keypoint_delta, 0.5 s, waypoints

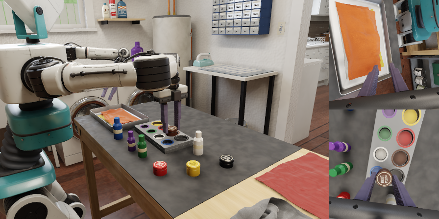R 17 370 883, 0 100 0, 82 0 57, 46. L -325 340 1277, -37 83 -42, -69 -55 -48, 32. Base. Camera 448, -1 31 95, 100 3 0

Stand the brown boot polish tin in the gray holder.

R508513568503499503495499498 L499500500501500500501500500 B500500500
